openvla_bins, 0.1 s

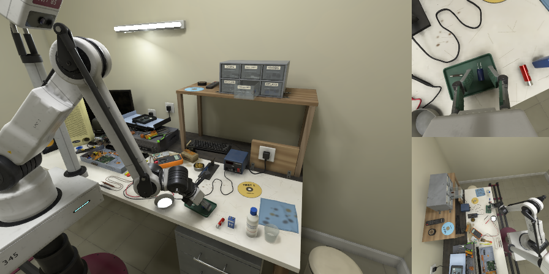R -4 302 855, 38 61 69, 71 28 -64, 36. Camera 664, -2 -90 -43

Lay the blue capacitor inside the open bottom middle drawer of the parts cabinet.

128 128 128 128 128 129 1
